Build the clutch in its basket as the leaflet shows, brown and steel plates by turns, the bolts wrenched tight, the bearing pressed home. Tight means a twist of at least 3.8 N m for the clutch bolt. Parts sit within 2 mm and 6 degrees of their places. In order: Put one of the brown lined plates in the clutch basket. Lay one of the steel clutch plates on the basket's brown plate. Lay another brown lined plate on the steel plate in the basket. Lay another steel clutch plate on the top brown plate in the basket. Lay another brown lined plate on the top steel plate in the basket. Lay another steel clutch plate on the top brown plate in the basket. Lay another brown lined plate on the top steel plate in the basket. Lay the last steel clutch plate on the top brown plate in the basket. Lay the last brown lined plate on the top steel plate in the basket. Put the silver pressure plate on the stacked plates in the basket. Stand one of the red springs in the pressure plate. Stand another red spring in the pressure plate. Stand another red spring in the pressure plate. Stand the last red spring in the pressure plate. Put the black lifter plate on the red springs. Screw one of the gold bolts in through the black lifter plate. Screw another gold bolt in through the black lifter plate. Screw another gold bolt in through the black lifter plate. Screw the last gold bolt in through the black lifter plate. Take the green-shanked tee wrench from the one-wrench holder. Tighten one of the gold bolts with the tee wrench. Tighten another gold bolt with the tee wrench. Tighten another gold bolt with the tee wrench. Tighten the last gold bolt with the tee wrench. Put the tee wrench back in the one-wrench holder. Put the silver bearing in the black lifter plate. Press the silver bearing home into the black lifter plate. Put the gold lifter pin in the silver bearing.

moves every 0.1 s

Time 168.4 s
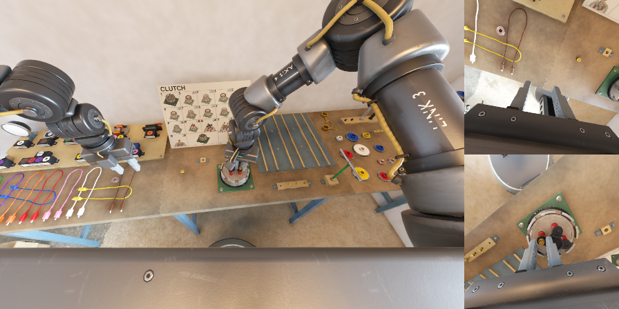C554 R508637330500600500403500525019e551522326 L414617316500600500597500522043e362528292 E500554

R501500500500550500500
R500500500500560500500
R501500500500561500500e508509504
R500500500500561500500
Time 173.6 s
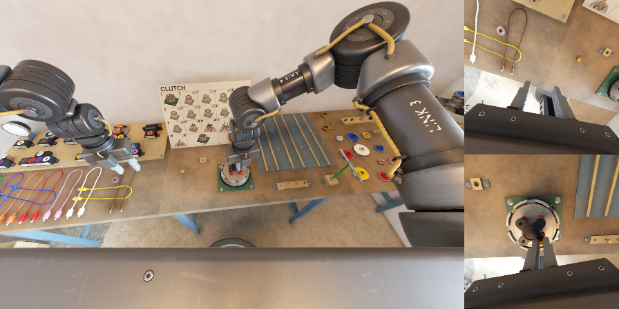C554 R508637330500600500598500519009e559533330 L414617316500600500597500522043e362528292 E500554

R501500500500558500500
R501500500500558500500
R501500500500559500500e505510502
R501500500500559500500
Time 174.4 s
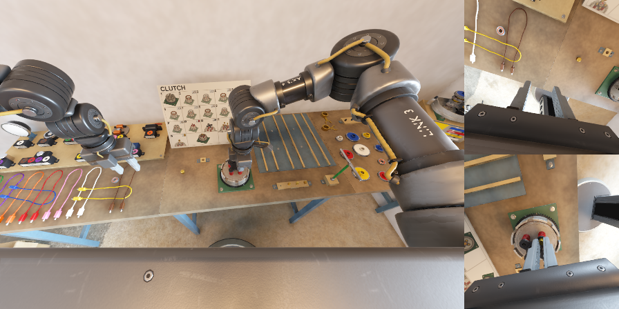C554 R508637330500600500503500400009e563541331 L414617316500600500597500522043e362528292 E500554

R501500500500559500500e500500500
R501500500500558500500
R501500500500554500500e500501500
R500500500500535500500
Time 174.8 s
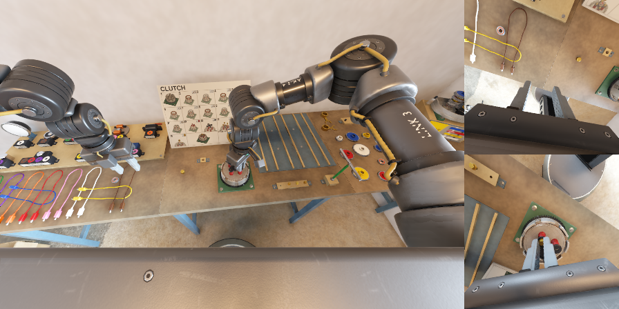C554 R508637330500600500428500430010e563543332 L414617316500600500597500522043e362528292 E500554

R500500501500514500500
hold
hold
R501500501501500500510
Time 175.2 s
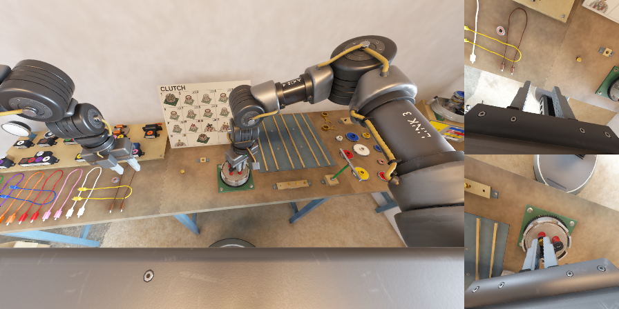C554 R508637330500600499420500440009e563543332 L414617316500600500597500522043e362528292 E500554

R501500501500500500509
hold
hold
R499499499
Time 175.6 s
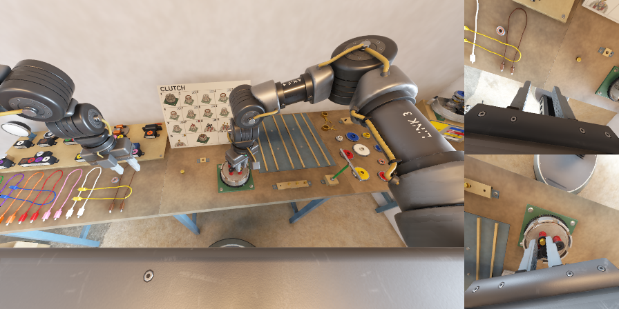C554 R508637330500600499420500440018e564543331 L414617316500600500597500522043e362528292 E500554

R500490499501499500500
R503482499501496500506
R514485498500484500500
R527493497499471500500
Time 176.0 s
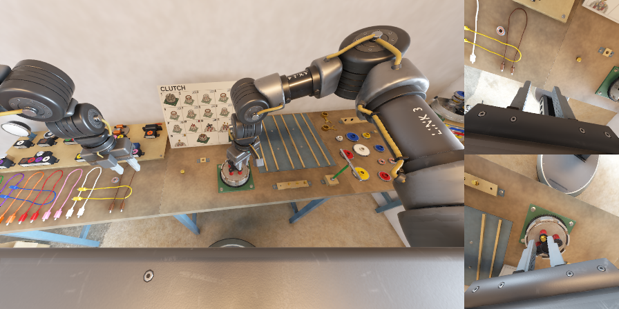C554 R511632329500600500427500432024e567539331 L414617316500600500597500522043e362528292 E500554

R540505495500458500500
R548514494500449500500e541501496 L501499500
R551519493500445500500e543504494
R550519494500445500500e543506492
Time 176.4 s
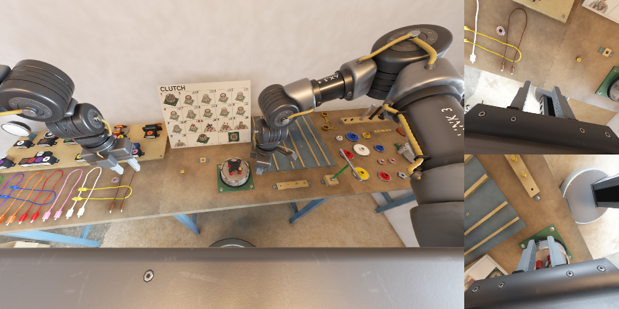C554 R529637327500600500488500401024e583539329 L414617316500600500597500522043e362528292 E500554

R550519493500444500500e544508489
R550518493500444500500
R550518494500445499500
R547518494500447499500
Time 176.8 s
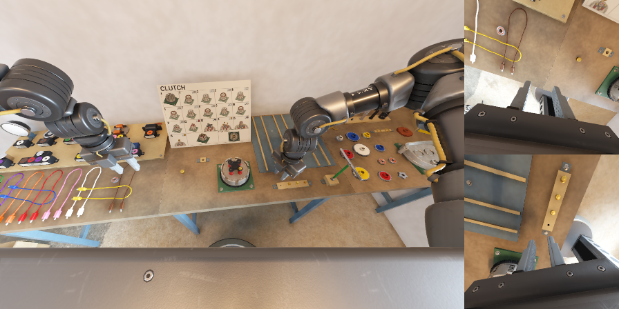C554 R551644324500600500564500423024e603542324 L414616316500600500597500522043e362528292 E500554

R537514495500458500500e532507485
R525509497500472500500e521504489
R512504499500485500500e511501494
R504502499
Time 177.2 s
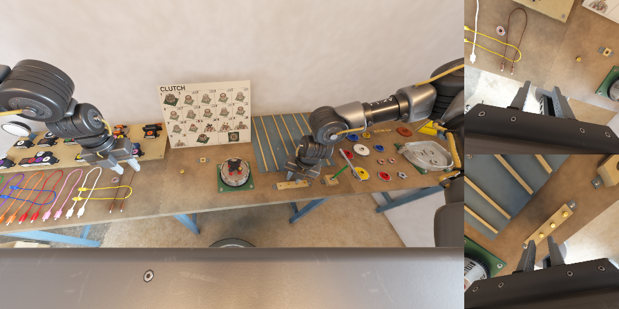C554 R563649323500600500591500459024e613545319 L413617316500600500597500522043e361528292 E500554

hold
hold
R499505500
R499511500
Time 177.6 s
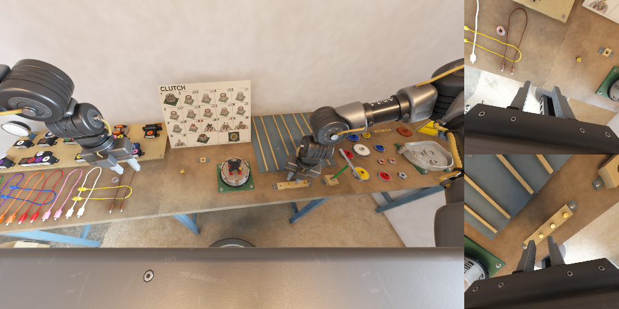C554 R563650323500600500592500460024e613546319 L414617316500600500597500522043e362528292 E500554

R499516500
R499517500e498517502
R499516500e501519500
R500512499500500500476e503518498
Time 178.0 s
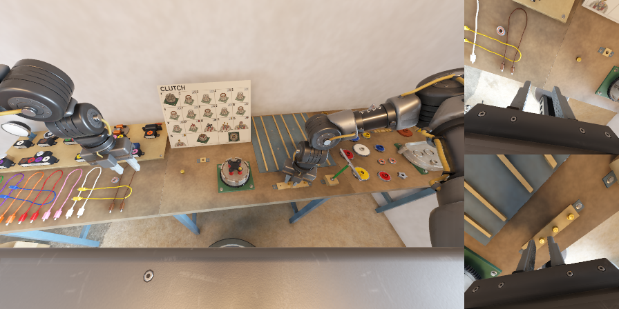C554 R562657323500600500592500460024e612552319 L414616316500600500597500522043e362528292 E500554

R500507499
hold
R500500500
hold
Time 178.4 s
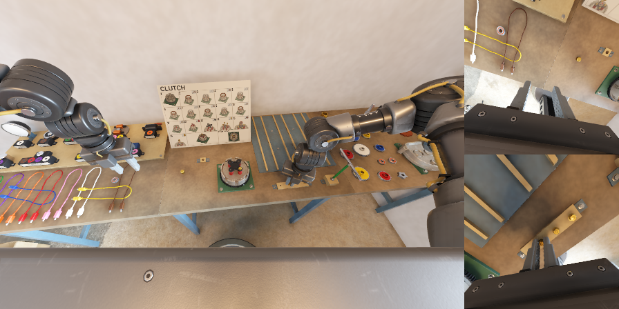C554 R562658323500600500592500460009e613555319 L414616316500600500597500522043e362528292 E500554

hold
R500498500
R500490500
R499480500500499500500
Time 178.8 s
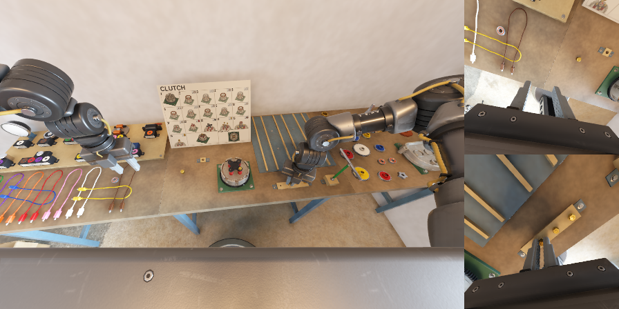C554 R562657323500600500592500460009e613554319 L414616316500600500597500522043e362528292 E500554

R494468501500493500500
R488461502500483500500
R477465505500468500500
R468475508500454499500e469476514
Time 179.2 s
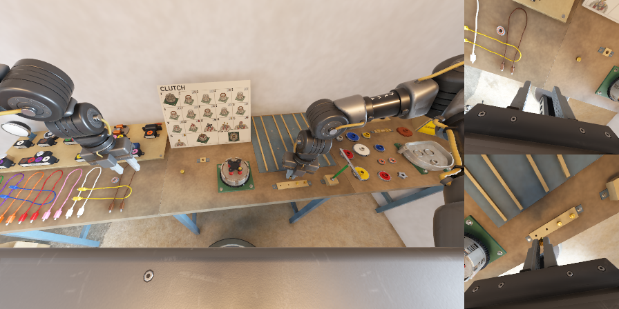C554 R557642324500600500599500485009e610543320 L413616316500600500597500522043e362528292 E500554

R463484509500448499500e462481516
R463488509500448500500e464486513
R463490509500448501500e465490511
R464490508500448501500e465489509
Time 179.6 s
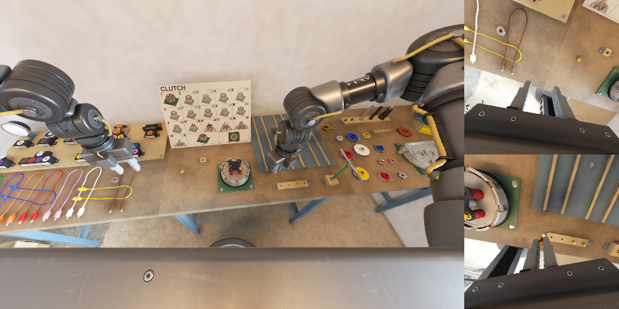C554 R541637328500600500581500559009e594537326 L414617316500600500597500522043e362528292 E500554

R464489508500447500500
R463490508500446500500
R462489509500446500500
R463490509500447501500
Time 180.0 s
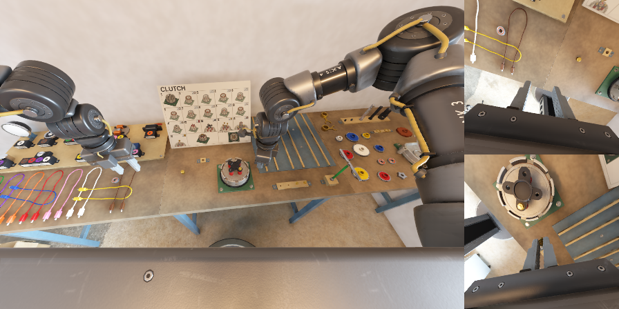C554 R525633331500600500514500599009e578532329 L414617316500600500597500522043e362528292 E500554

R464490509500448501500e463485499
R464489509500447501500e461484497
R464489508501447500500
R463491508501447500500
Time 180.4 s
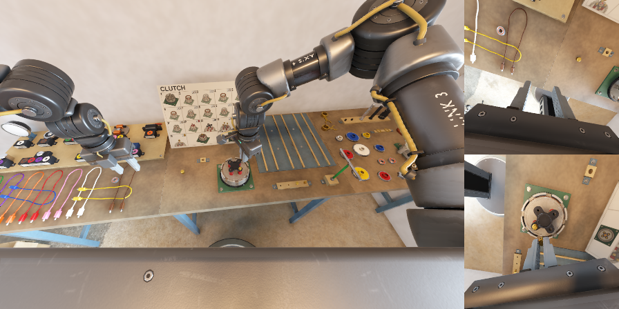C554 R509628335500600500440500580009e562526328 L414617316500600500597500522043e362528292 E500554

R468498508500453500500
R474506507500462500500
R485514504500477501500
R495516501500490501500
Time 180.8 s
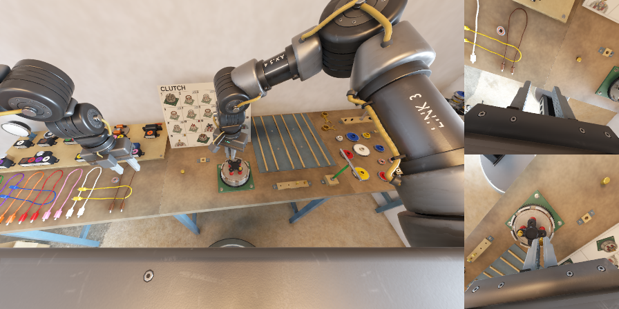C554 R498630338500600500407500536009e549526327 L414617316500600500597500522043e362528292 E500554

R500510500
hold
R500501499
hold
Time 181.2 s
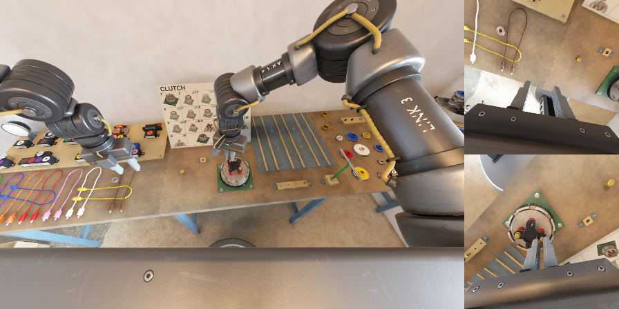C554 R498632338500600500406500534009e549528327 L414617316500600500597500522043e362528292 E500554

hold
hold
R501501500
R500502500
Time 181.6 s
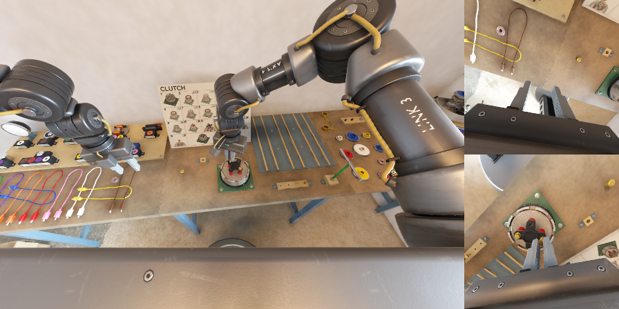C554 R498633338500600500406500535009e549528327 L414617316500600500597500522043e362528292 E500554

R500503500
R500504500
R500505500
R500505500
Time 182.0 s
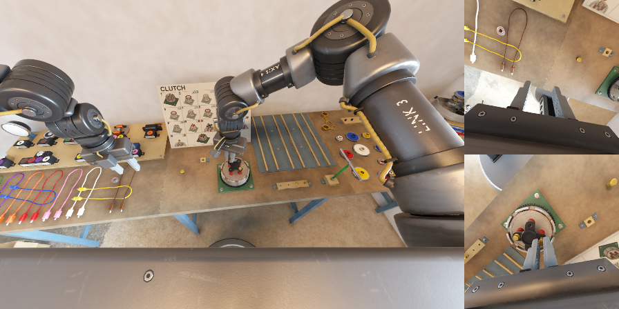C554 R498635338500600500406500535009e548529328 L414617316500600500597500522043e362528292 E500554

R501503500
hold
hold
R500502500
